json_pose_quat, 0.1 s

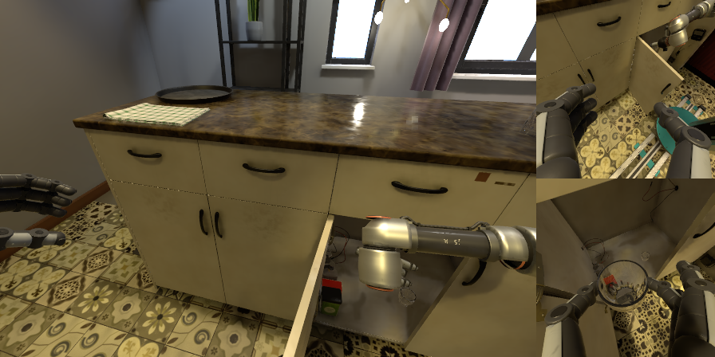R 469 -449 645, 46 -59 -66, -79 -61 0, 60, tips 0 -43 145, 23 78 145, 0 35 147, -23 78 145. L 477 236 955, 26 -75 -60, -94 -33 0, 83, tips 0 51 145, 23 -50 146, 0 -50 147, -23 -50 147. Base. Head -14 32. Camera 137 -22 1190, 83 -21 -52, -25 -97 0
{"right": {"position": [0.469, -0.449, 0.645], "rotation": [0.179, 0.819, -0.401, 0.369], "gripper": 0.060, "thumb": [0.000, -0.043, 0.145], "index": [0.023, 0.078, 0.145], "middle": [0.000, 0.035, 0.147], "ring": [-0.023, 0.078, 0.145]}, "left": {"position": [0.477, 0.236, 0.955], "rotation": [0.258, 0.730, -0.519, 0.364], "gripper": 0.083, "thumb": [0.000, 0.051, 0.145], "index": [0.023, -0.050, 0.146], "middle": [0.000, -0.050, 0.147], "ring": [-0.023, -0.050, 0.147]}, "base": [0.000, 0.000, 0.000], "head": [-0.250, 0.550]}

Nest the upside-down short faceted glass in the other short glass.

{"right": {"position": [0.469, -0.449, 0.624], "gripper": 0.045, "thumb": [0.000, -0.024, 0.143], "index": [0.023, 0.079, 0.145], "middle": [0.000, 0.006, 0.139], "ring": [-0.023, 0.079, 0.145]}, "left": {"position": [0.477, 0.236, 0.934], "gripper": 0.084, "thumb": [0.000, 0.052, 0.145], "middle": [0.000, -0.051, 0.147]}}
